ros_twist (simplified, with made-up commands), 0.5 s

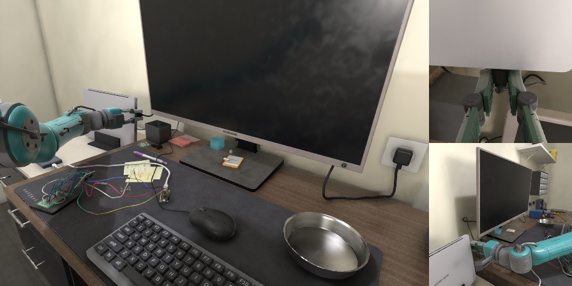R 1015 544 94, 99 -1 -10, 10 14 99, 15. Camera 437 -256 387, 74 54 -39, 60 -80 3

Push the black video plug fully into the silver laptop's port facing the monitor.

twist: {linear: {x: 0.001, y: 0.000, z: 0.003}, angular: {x: 0.18, y: 0.03, z: -0.03}}
gripper: {position: 0.000}
